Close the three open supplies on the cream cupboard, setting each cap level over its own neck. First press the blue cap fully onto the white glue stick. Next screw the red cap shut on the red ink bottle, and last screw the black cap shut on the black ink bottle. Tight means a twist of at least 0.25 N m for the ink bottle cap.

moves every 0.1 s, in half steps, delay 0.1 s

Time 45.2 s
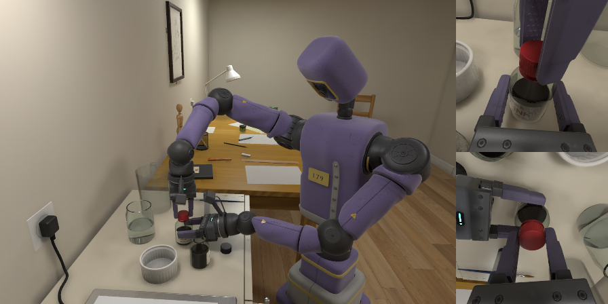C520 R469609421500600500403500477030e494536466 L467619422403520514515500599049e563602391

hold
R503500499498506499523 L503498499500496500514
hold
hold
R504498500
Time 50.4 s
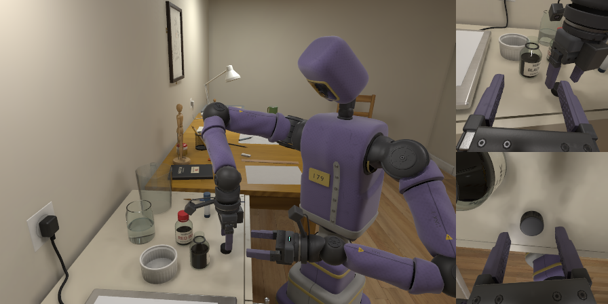C520 R499625413500600500480500598052e491547459 L512607392403508522522501598063e610599361

R501528503
R501516503
hold
hold
hold
R502498501502500501471
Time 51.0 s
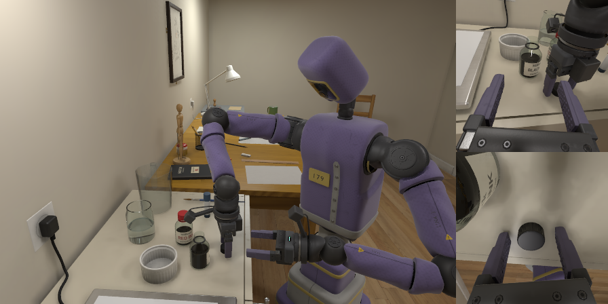C520 R499629413501600500480500598052e491549458 L512607392403508522522501598063e610599361

hold
hold
hold
hold
hold
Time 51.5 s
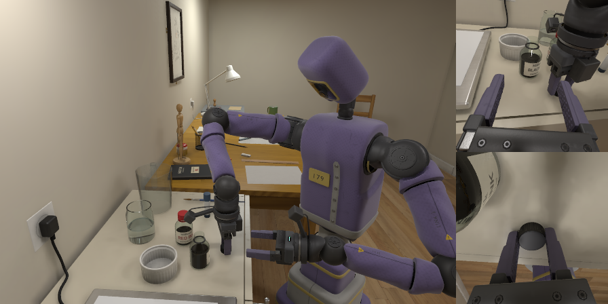C520 R499629413500600501480499598030e491549457 L512607392403508522522501598063e610599361

R500486500497496501500
R497460497497488501500
R494434493500480500490
R491416491500476500500
R484410486500472500500
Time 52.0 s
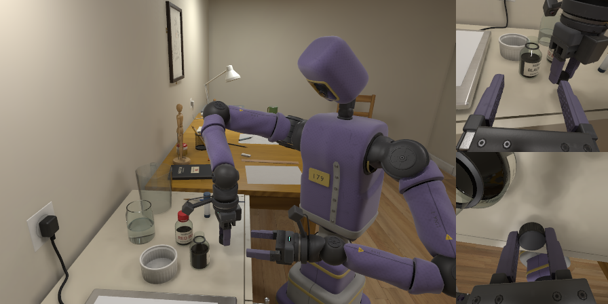C520 R497616411500600500467500594029e492542461 L512607392403508522522501598063e610599361

R478412481502470501500
R465430469502468501500 L488504503
R448460455500468500500 L465510509502500501500
R444490453500474500500 L446518513
R458510466499484502500e497528462 L434522517
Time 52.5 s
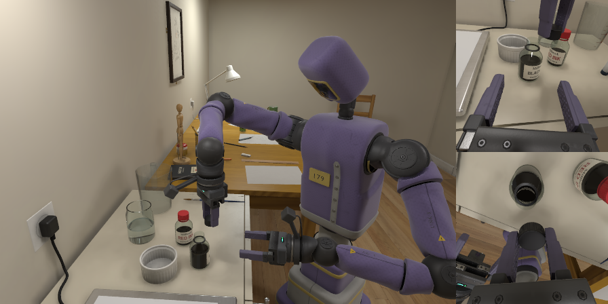C520 R486601402500600501442499581029e494539455 L505610394403507522522500598063e603602363

R477512483497492501500e494530478 L435520519
R491506496497496501500 L449514517
L472508509
L492502503
hold
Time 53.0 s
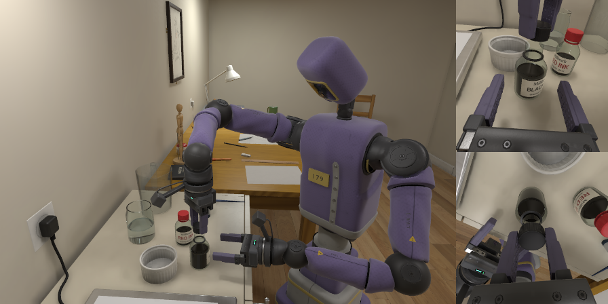C520 R482603399499600500439500579029e493542453 L493614397403507522522500598063e592605368

R504500500 L502498501
hold
L492502503
L475508507
L460512511
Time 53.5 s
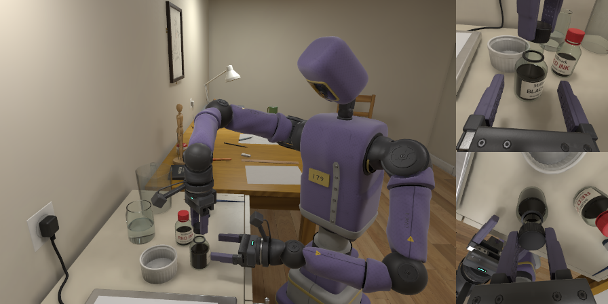C520 R482603399499600500439500579029e493542453 L490615398403507522522500598063e589606369

L453512512
L456510511
L463510510
L476506505
L492502503
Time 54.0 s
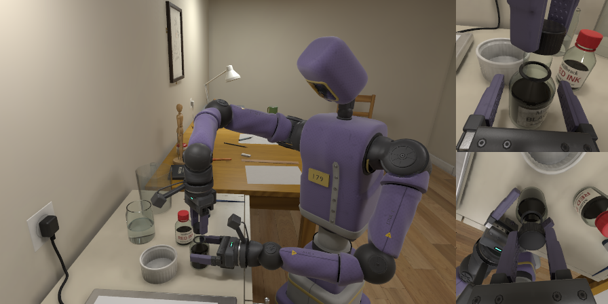C520 R482603399499600500439500579029e493542453 L478618400403507522522500598063e579607377

hold
L504498500
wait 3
L504496500
hold
L503496499
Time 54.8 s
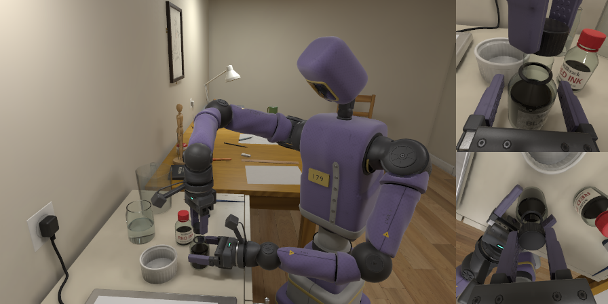C520 R482603399499600500439500579029e493542453 L478618400403507522522500598063e579607377

hold
hold
L504498500499500502460
L504498500499500502460
L504498502500500500460
L502498501500500500460
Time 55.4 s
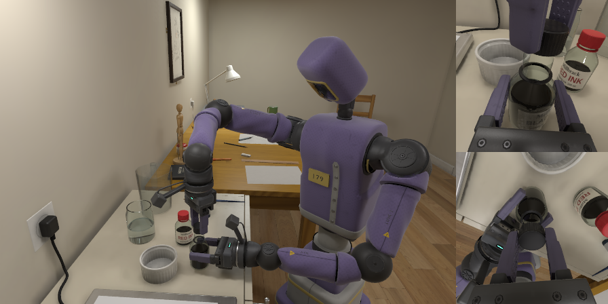C520 R482603399499600500439500579029e493542453 L478618400403507522522500598049e579607377

L503498499502500501490
L503498499502500501490
L503498499500500500490
hold
hold
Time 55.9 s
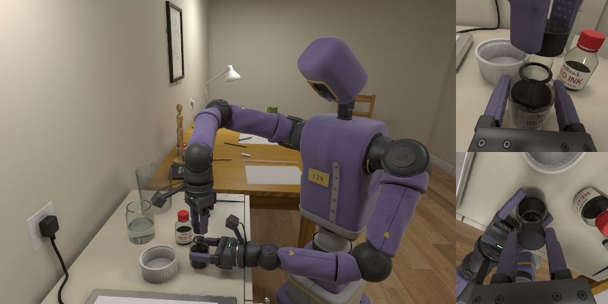C520 R482603399499600500439500579029e493542453 L478618400403507522522500598049e579607378

hold
hold
R503504499
R503510499501500498500
R502508501
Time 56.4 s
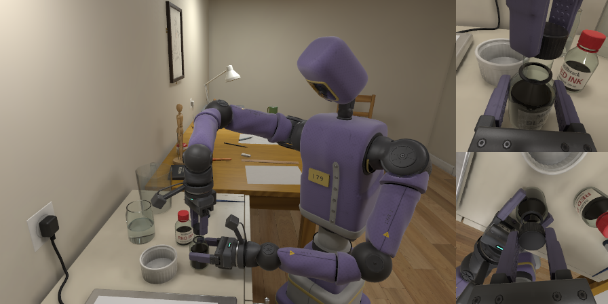C520 R482605399500600500439500579029e493543453 L478618400403507522522500598049e579607378

L504498502
hold
hold
hold
R504504500
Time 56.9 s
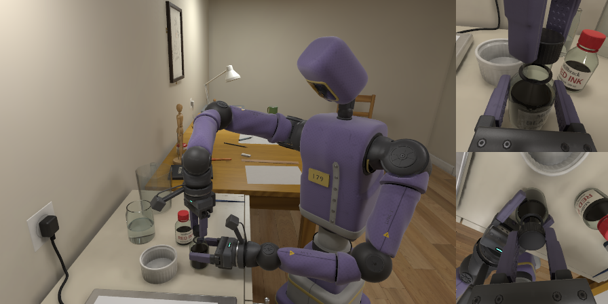C520 R482605399500600500439500579029e493543453 L478618400403506522522500598049e579607378

R504510500501500503500
R504508502
hold
hold
hold
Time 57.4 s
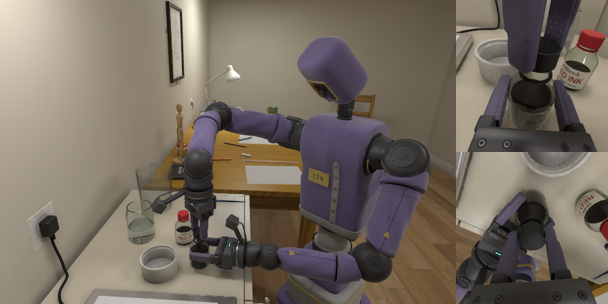C520 R482607399499600501439499579029e493544452 L478618400403507522522500598049e579607378

R503506499
R503512499500506500500e498516495
R504506502500530500500e497516497
R504504500497560501500
R504504500497582501500
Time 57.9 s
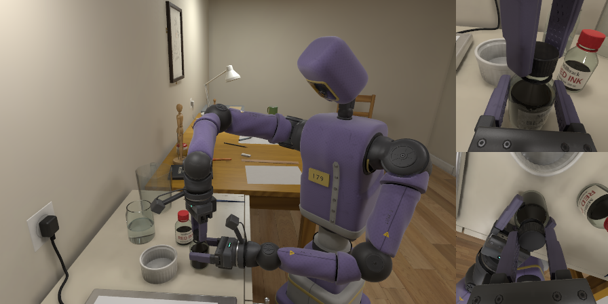C520 R482608399499600501459499591029e493545452 L478618400403507522522501598049e579607378

R504504500498596499500e499508493
R504504500500602500500
R504504500499604502500e500506496
R504504500499604502500
R504502500497602501500e497512497
